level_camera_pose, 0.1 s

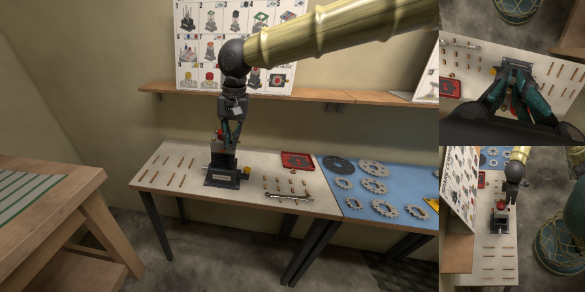R 38 287 444, -1 100 0, -97 -1 24, 12. Camera 509, 0 57 82, 100 0 0
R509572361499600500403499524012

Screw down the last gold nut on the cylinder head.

R510572361499600501401499514022
